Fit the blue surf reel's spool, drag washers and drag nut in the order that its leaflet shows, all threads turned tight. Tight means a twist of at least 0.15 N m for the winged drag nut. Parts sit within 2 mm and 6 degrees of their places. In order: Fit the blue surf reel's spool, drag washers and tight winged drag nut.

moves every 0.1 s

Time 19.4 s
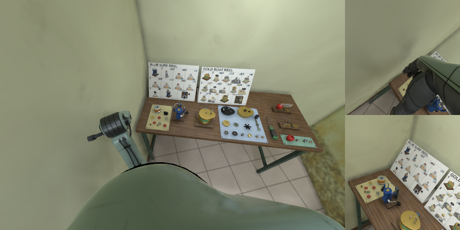C553 R436647334500600500469500595115t519487648i527625649m505626650r484626645e479659266

hold
R501503505501499499500t500503501i500496501m500496500r500496500
R503507513501499497500t500507501i500493501m500493500r500493500
R505512522502498495500t500510501i500490500m500490500r500490500
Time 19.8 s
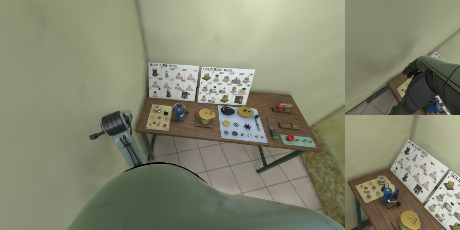C553 R437649338503600501467500594108t520492649i527619650m505620650r484621645e479659266

R506516529503497494500t500511500i500490500m500489500r500490500
R508520535504497493500t500510500i500490500m500489500r500489500
R509522539505496492500t500505500i500495500m500495500r500495500
R509522541505496492500t500505500i500496500m500495500r500495500
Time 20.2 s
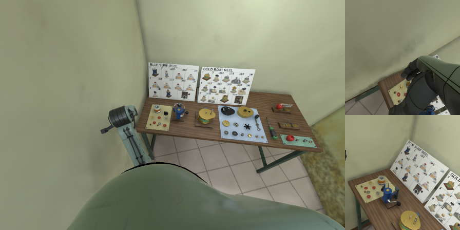C553 R441658354515599507462500592087t520503649i527608650m505610650r484610645e480659269

R509523542506496492500t500504500i500499500m500499500r500497500
R510524542506496491500t500514500i500494500m500496500r500497500
R510524542506496491500t500501500i500498500m500498500
R509523541506496492500t500507500i500495500m500496500
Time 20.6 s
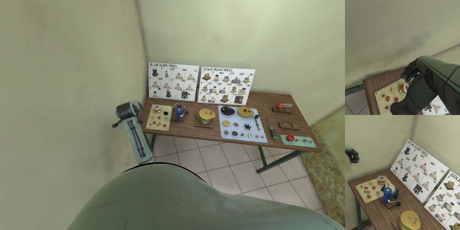C553 R446669373527595514456499590075t520511649i527604650m505606650r484607645e480658273

R510524541506496492500t500494500i500502500m500499500
R510524542506496491500t500496500
R510524542506496491500m500501500
R509523542506495492500
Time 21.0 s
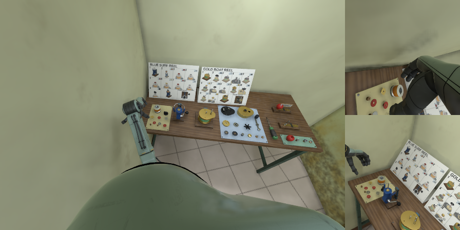C553 R451679392538590523451499587079t519507649i527606650m505605650r484607645e479655279

R509524541506495492500
R510523541506496491500
R509522539505496492500
R508520535505496493500
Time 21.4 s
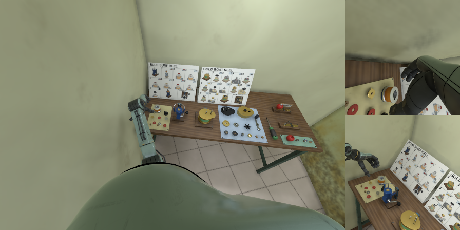C553 R455689410548582531446500584080t519507649i527606650m505606650r484607645e478651289

R507517530505496494500
R504511519503497496500
R502504507
R500500501
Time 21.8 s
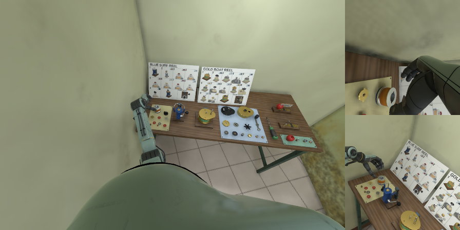C553 R457693417551579534443501582080t519507649i527606650m505606650r484607645e477647294

hold
hold
hold
R510514505t500501500i500499500m500498500r500498500
R518527509t500504500i500496500m500495500r500495500
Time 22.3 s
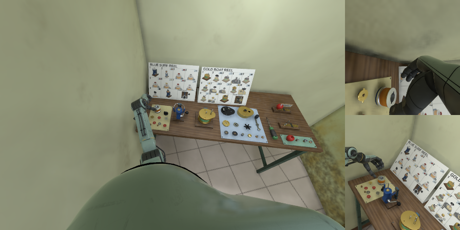C553 R459695418551579535443500582080t519507649i527606650m505605650r484607645e478647294

R519529509501500501500
R515524508t500504500i500496500m500496500r500496500
R510517505t500501500i500499500m500499500
R504510503t500510500i500494500m500497500
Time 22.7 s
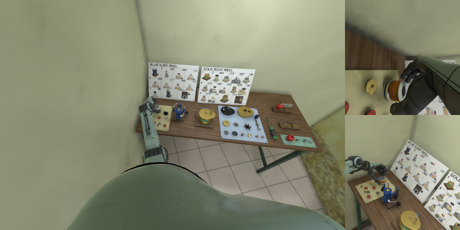C553 R465706422550579535443499582071t520511649i527601650m505600650r484601645e480646297

R502505501t500501500i500498500m500499500
Rt500505500i500496500m500498500
Rt500497500i500502500m500501500
hold
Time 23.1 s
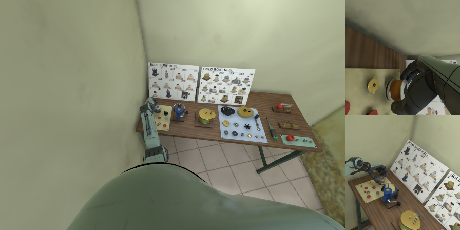C553 R466707422550579536443499582066t520514649i527599650m505599650r484601645e480646297

Rt500500499i500498500m500498500r500498500
Rt500505500i500493500m500494500r500495500
Rt500509500i500490500m500491500r500492500
Rt500511500i500489500m500489500r500490500
Rt500509500i500495500m500495500r500490500
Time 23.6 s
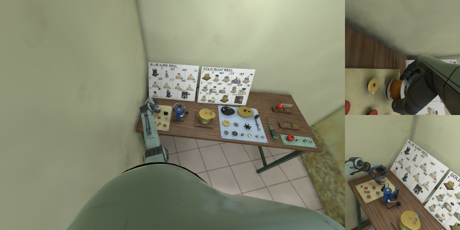C553 R466707422550579536443499582052t520519649i527592650m505591650r484593645e480646297

Rt500499500i500499500m500499500r500495500
Rt501510499i500493499m500498499r500495500
Rt501521496i500487497m500494498
Rt502530493i500482496m500492497
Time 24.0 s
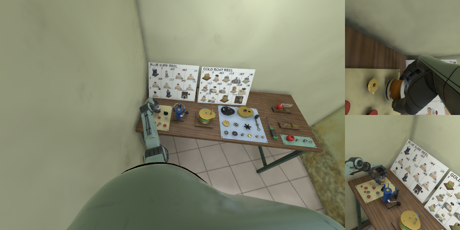C553 R466707422550579536443499582050t519521649i527590650m505590650r484585645e480646297

hold
Rt503530493i499481496m500490498r500498500
hold
Ri499480496
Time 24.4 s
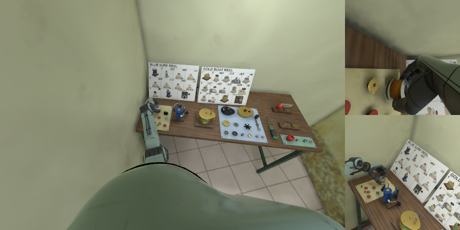C553 R466707422550579536443499582049t519522649i527591650m505590650r484583645e480646297

R500498500
R501491499
R503483498
R509474496500497500500
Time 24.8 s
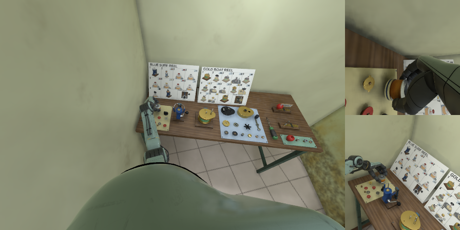C553 R466704421550579536443499582049t520521649i527591650m505589650r484583645e481647296

R516467492500494500500
R523461488500493500500
R528458486500492499500
R530457484500492499500
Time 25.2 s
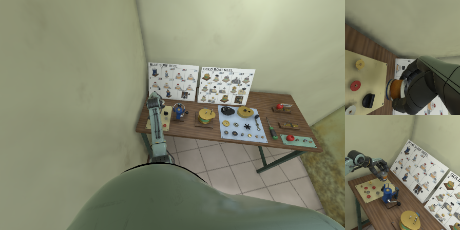C553 R477685416546578542433499574049t520522649i527591650m505589650r484583645e487652289

R531458484499492500500
R532457484499492500500
R533458484499493500500
R534459484500493500500
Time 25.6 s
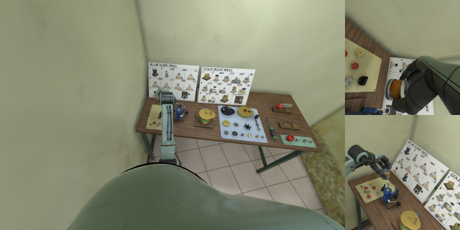C553 R491666409540579547424499565049t520521649i527591650m505589650r484583645e494653286

R535461483500492500500t501529493i500481496
R537469482499490499500
R536479482499489499500
R530494486499492500500
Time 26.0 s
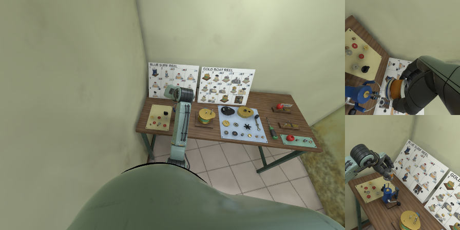C553 R506655401532578553415499553049t519522649i528591650m505590650r484583645e502653287

R522506490499496500500
R512507495499498500500
R503503498
hold
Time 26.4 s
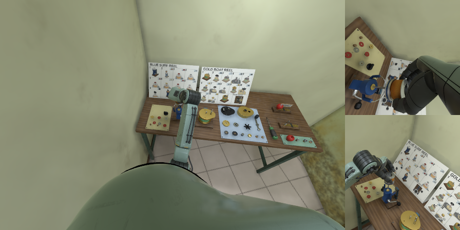C553 R510657399530579554413499550049t519522649i528591650m505590650r484583645e505653285

hold
R501504500
R501509499500499500500
R500511499
